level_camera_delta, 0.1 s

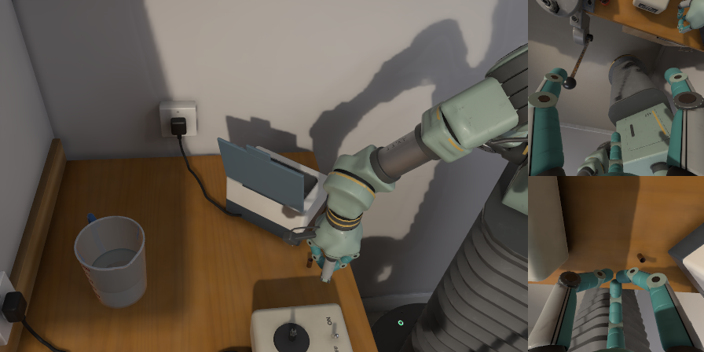R 172 728 521, -1 100 3, 29 -2 96, 5, tips 0 -13 143, 8 5 141, -8 4 141. L 433 374 331, 0 100 0, -80 0 60, 142, tips 0 82 147, 71 -41 147, -71 -41 147. Camera 786, 5 69 73, 100 -7 0

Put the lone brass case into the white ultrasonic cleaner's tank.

R493502513504474502521t500492504i511506505m489506505 L500500500
